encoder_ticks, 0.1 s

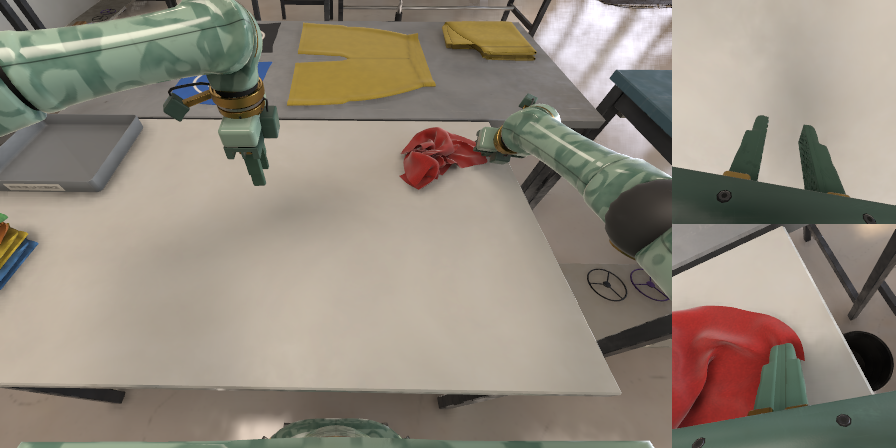R joints 75 27 -72 32 69 -45 38, 753 -393 17, 61 -13 -78, -22 -98 -1, 0. L joints 101 29 -91 90 126 -109 7, 528 130 165, 0 0 -100, 100 1 0, 30. Torso joints 290. Base. Head 0 54. Camera 158 0 516, 59 0 -81, 0 -100 0
2906,2355,1224,2414,2835,1536,2477,0,3193,2380,1009,3076,3486,810,2127,30,290,0,0,2048,2047,2662

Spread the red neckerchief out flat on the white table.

2906,2354,1225,2412,2839,1532,2474,1,3193,2378,1009,3074,3486,810,2126,30,290,0,0,2048,2047,2662
